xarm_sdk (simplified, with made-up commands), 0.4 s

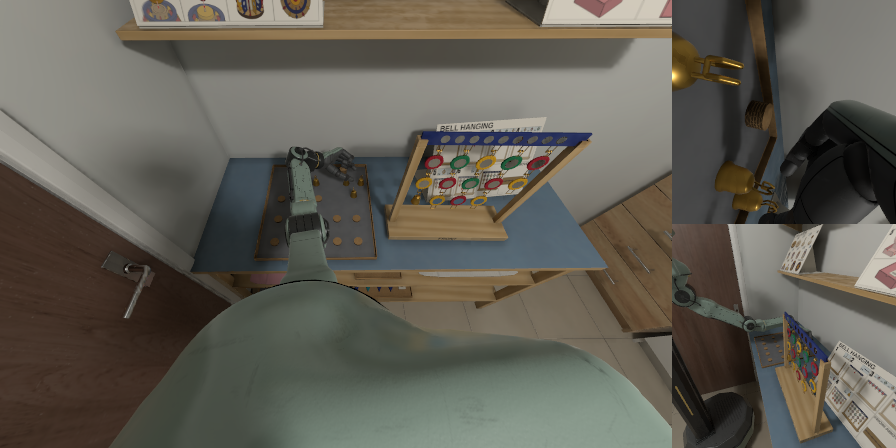R 738 -316 862, -46 -71 -54, 84 -54 0, 28, tips 19 24 149, 19 89 150, 8 52 89, -13 48 80. Base. Camera 96 -23 1549, 51 -18 -84, -33 -94 0
arm.set_servo_cartesian([737.6, -316.2, 861.5, -179.9, 57.5, 57.1])
arm.set_gripper_position(206)
arm.move_thumb(19.1, 23.6, 148.9)
arm.move_index(19.4, 89.0, 150.2)
arm.move_middle(8.0, 52.3, 89.3)
arm.move_ring(-13.4, 48.2, 79.8)
base.move(0.0, 0.0, 0.0)

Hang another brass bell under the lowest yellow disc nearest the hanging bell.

arm.set_servo_cartesian([730.9, -329.4, 847.4, -180.2, 57.4, 56.5])
arm.set_gripper_position(181)
arm.move_thumb(19.1, 27.6, 148.9)
arm.move_index(19.4, 85.0, 150.2)
arm.move_middle(8.0, 52.5, 89.6)
arm.move_ring(-13.4, 48.2, 79.9)
base.move(0.0, 0.1, 0.0)
